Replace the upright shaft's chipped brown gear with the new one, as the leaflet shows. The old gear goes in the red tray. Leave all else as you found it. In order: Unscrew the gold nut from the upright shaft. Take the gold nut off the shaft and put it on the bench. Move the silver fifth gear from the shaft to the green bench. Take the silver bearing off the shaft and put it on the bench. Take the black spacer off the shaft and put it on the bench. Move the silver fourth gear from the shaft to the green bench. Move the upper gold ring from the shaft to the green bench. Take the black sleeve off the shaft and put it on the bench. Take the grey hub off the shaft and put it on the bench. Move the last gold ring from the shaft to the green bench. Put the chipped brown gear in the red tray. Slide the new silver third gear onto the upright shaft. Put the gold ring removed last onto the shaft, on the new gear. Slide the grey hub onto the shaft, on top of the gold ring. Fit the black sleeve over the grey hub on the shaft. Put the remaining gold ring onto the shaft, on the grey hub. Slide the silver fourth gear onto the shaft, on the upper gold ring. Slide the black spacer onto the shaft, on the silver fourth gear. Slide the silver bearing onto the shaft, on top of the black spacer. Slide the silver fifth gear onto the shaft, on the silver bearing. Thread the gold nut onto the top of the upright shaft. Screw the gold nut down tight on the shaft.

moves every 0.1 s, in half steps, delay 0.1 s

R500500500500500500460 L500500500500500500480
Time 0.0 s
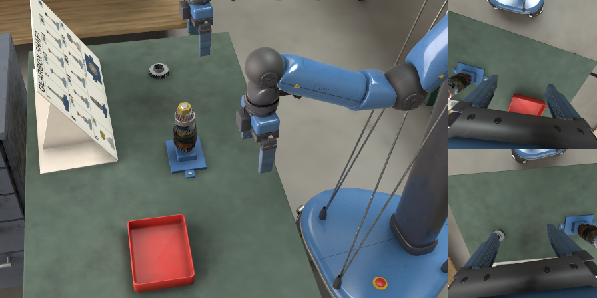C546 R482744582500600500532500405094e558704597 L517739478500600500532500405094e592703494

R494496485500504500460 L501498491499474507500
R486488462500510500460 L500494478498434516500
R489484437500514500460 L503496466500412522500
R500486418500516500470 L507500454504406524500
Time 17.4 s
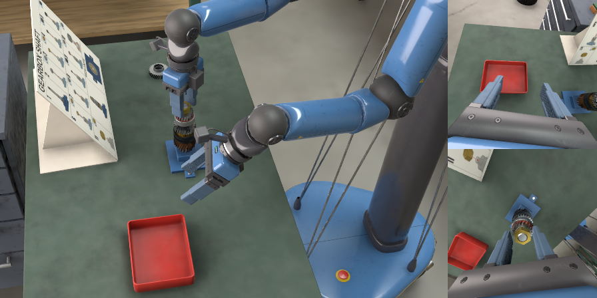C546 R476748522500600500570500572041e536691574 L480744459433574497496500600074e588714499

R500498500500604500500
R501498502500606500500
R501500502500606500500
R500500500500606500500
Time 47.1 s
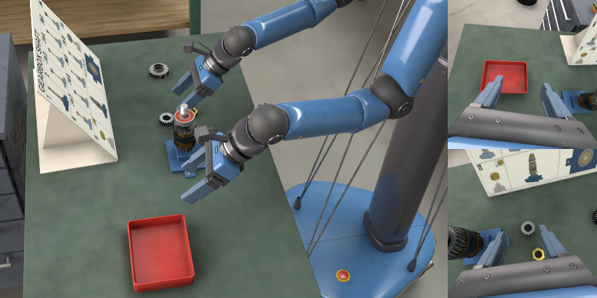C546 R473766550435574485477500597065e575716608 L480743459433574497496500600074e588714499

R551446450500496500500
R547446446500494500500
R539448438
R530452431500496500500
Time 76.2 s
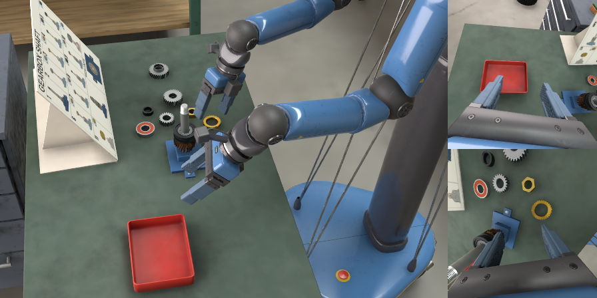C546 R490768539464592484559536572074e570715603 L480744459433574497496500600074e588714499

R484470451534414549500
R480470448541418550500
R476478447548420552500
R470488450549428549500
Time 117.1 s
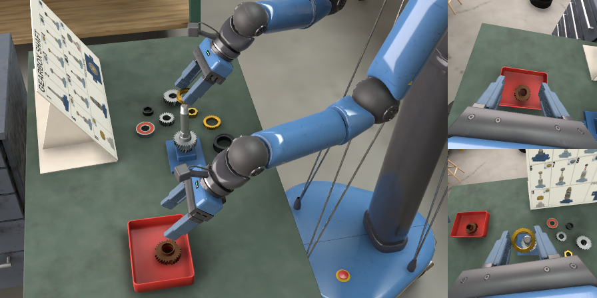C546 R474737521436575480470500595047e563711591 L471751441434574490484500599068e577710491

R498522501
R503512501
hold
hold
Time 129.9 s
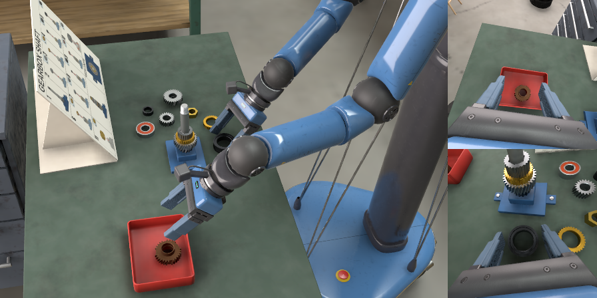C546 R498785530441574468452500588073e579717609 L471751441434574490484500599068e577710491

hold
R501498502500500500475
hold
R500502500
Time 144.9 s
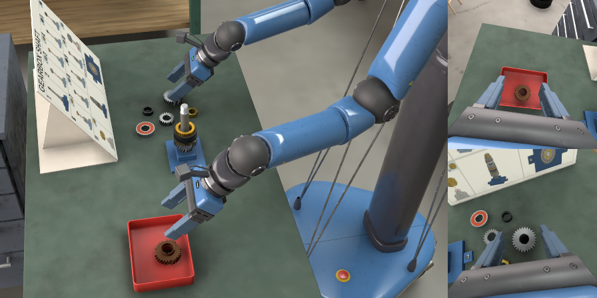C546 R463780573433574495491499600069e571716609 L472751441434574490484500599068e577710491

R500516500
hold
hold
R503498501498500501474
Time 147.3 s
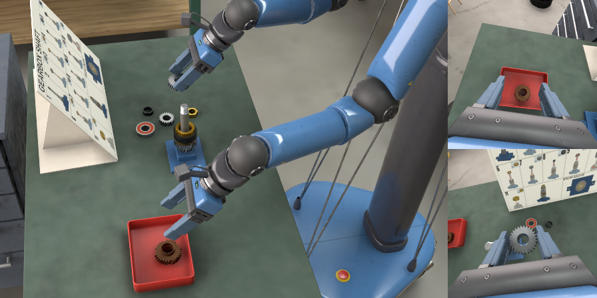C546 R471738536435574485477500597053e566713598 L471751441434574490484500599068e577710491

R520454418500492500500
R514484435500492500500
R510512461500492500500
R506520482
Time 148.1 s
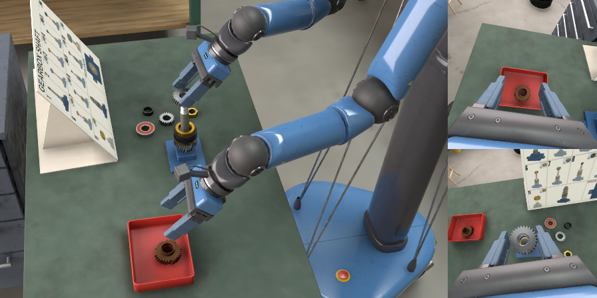C546 R474737521436574481471500596053e563711591 L471751441434574490484500599068e577710491

hold
R502512499
R502524499
R501528502
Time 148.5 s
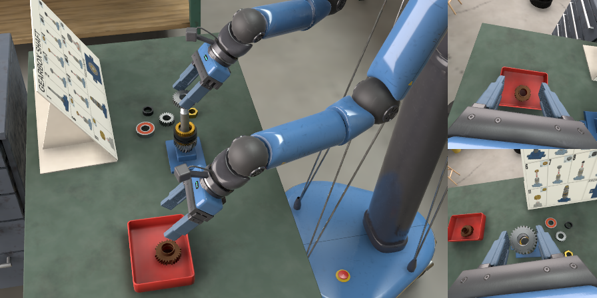C546 R474740521436574481471500596053e563711591 L471751441434574490484500599068e577710491

R501526502
R501526502
R503530501
R502540499
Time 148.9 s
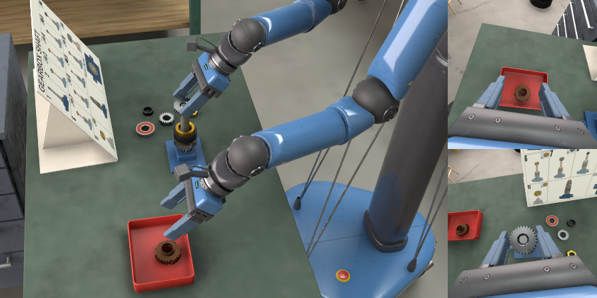C546 R474746521436574481471500596053e564712592 L471751441434574490484500599068e577710491

R502550499
R502548499
R502542499
R500530500
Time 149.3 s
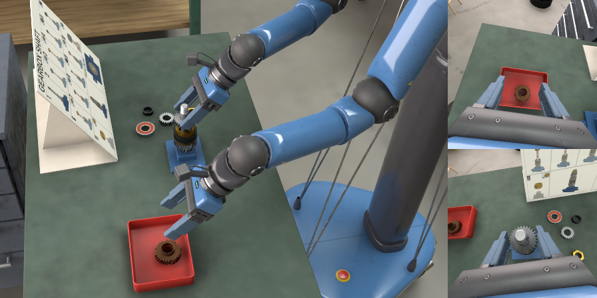C546 R474757521436574481471500596053e564712592 L471751441434574490484500599068e577710491

R500520500
R502508499
R502502499
hold
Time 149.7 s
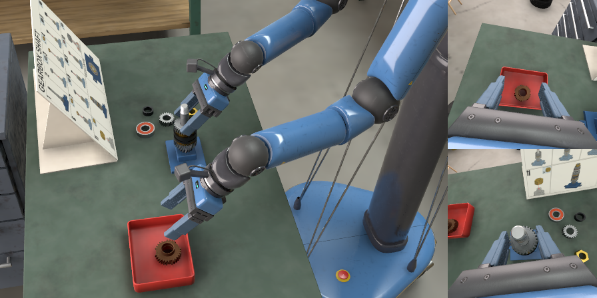C546 R474759521436574481471500596053e564712592 L472751441434574490484500599068e577710491

hold
R500502500500498500514
hold
R500502500500500500500
hold
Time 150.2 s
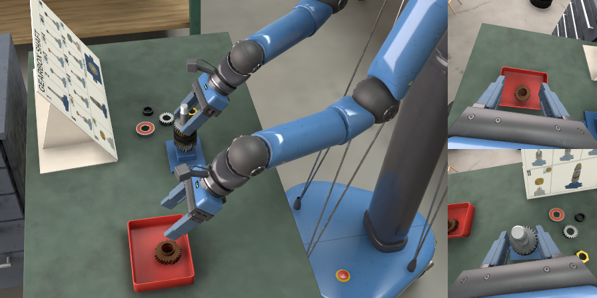C546 R474760521436574480470500596059e564712592 L472751441434574490484500599068e577710491

R500500500
hold
hold
hold
R518490506
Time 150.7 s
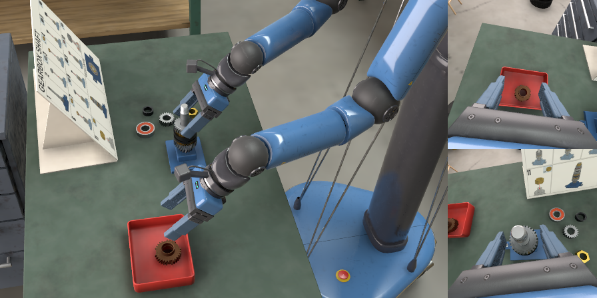C546 R474760521436574480471500596067e564712592 L471751441434574490484500599068e577710491

R535480511
R548472517
R553468523500500500478
R540474539500504500500
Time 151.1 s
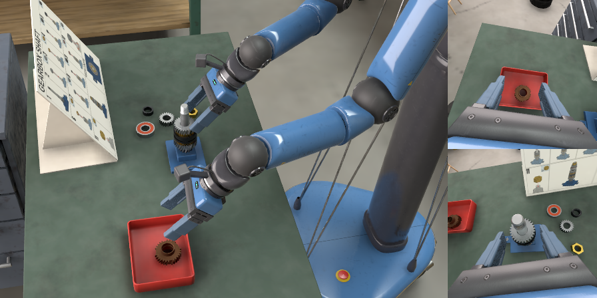C546 R482755523436574480471500596067e571715599 L471751441434574490484500599068e577710491

R517486556500506500500
R483504563500508500500
R453520563500508500500
R441528560502508499500
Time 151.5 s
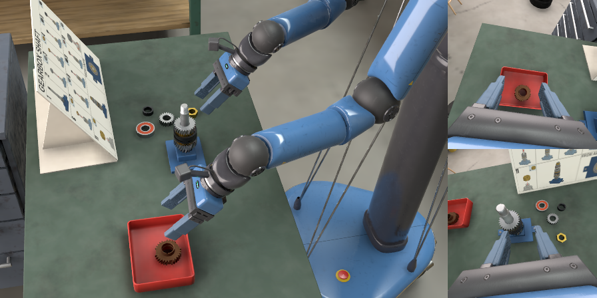C546 R483754536435574483475500597045e574716605 L472751441434574490484500599068e577710491

R436532555502508499500
R435532551500508500500
R436532549500508500500
R438534548501508502500
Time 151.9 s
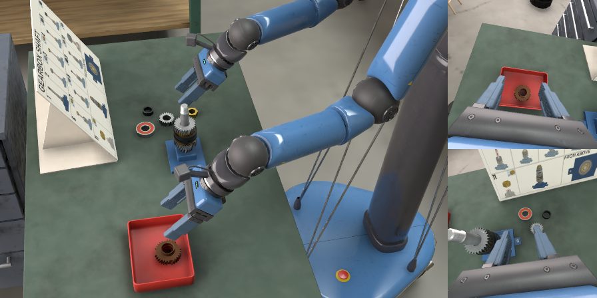C546 R469761548435575487481500598045e569715604 L471751441434574490484500599068e577710491

R437536546501508502500
R435540542500508500500
R436540538500508500500
R450538530500508500500
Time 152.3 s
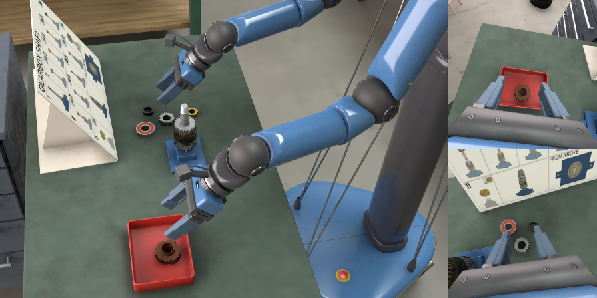C546 R454770558434574491487500599045e560713602 L472751441434574490484500599068e577710491

R468530518500508500500
R486516508
hold
hold
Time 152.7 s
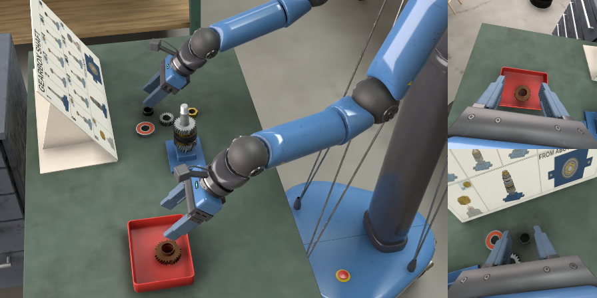C546 R448775561434575494491500600045e556711601 L471751441434574490484500599068e577710491

hold
R491528499
R482554499
R487550499
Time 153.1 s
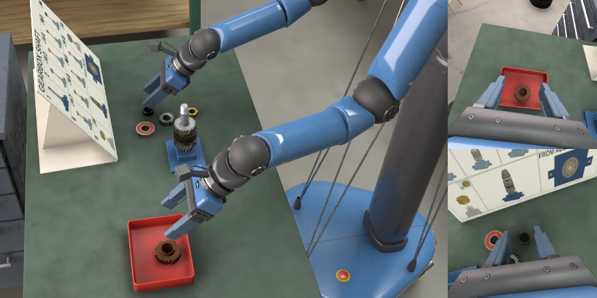C546 R447779561434575494491500600045e552710599 L472751441434574490484500599068e577710491

R496532500
R500514500
hold
hold
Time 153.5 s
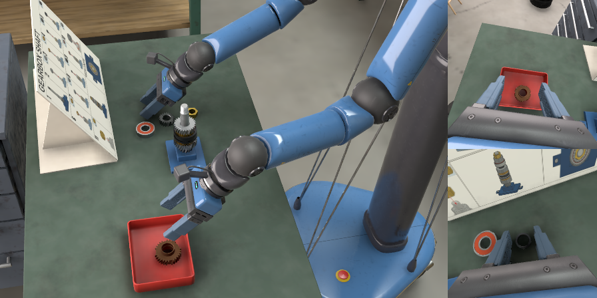C546 R446786561434574494491500600045e550708598 L471751441434574490484500599068e577710491

R501500502500500500473
hold
hold
hold
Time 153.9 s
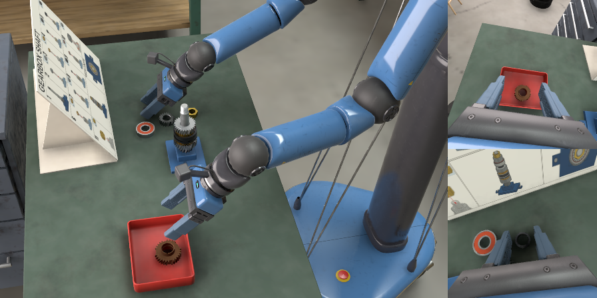C546 R446786562434574494491500600037e550708598 L472751441434574490484500599068e577710491

hold
R502500499
hold
hold
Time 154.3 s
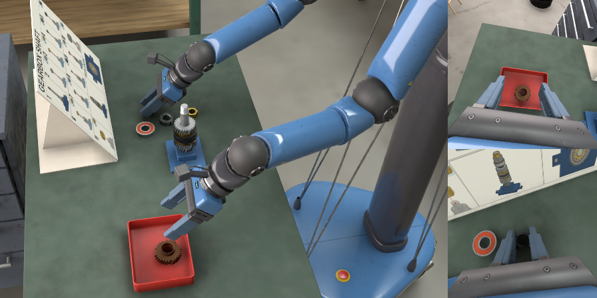C546 R446786561433574494491500600028e550708598 L471751441434574490484500599068e577710491

hold
R500478500
R502452499
R506430493498498501500
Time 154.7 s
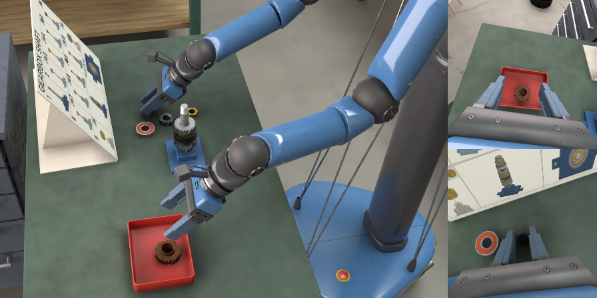C546 R446781561434575494491500600028e552710599 L471751441434574490484500599068e577710491

R511416485500494500500
R520412470500492500500
R528418458500492500500
R535424448500492500500
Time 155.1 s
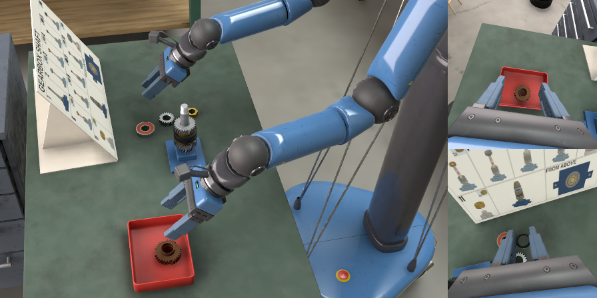C546 R450762555434574490486500599028e558712600 L472751441434574490484500599068e577710491

R539430442500492500500
R542436439500492500500
R545440436500492500500
R547446432500492500500
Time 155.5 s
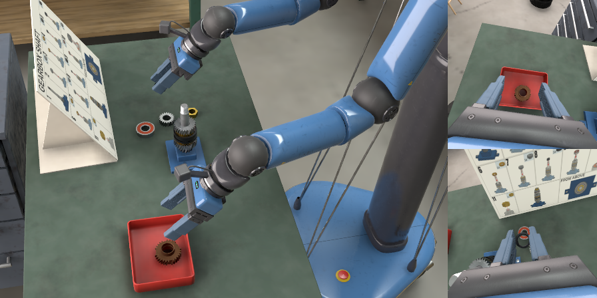C546 R459748542434574486480500598028e561712598 L471751441434574490484500599068e577710491

R549450430500492500500
R550456427500492500500
R549464430500492500500
R538480445500492500500
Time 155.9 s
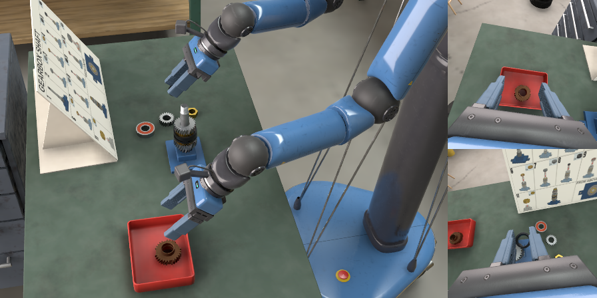C546 R470738526435574483474500597028e562711593 L471751441434574490484500599068e577710491

R527496461500494500500
R516510480500496500500
R504516494
R500512500
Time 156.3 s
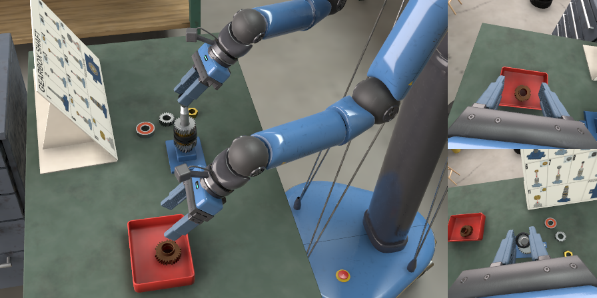C546 R474739521436574481471499596028e563711591 L472751441434574490484500599068e577710491

hold
R501500502
hold
R500500500
R498510501
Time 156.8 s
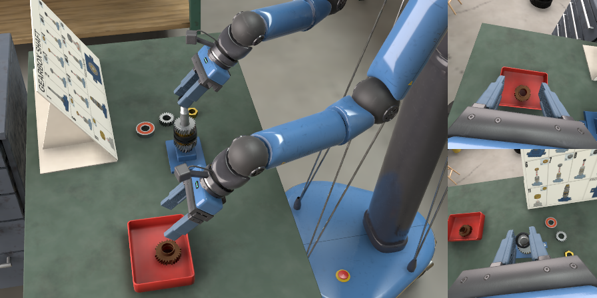C546 R474740521436574481471499596028e563711591 L472751441434574490484500599068e577710491

R499522503
R501528502
R500530500
R500530500
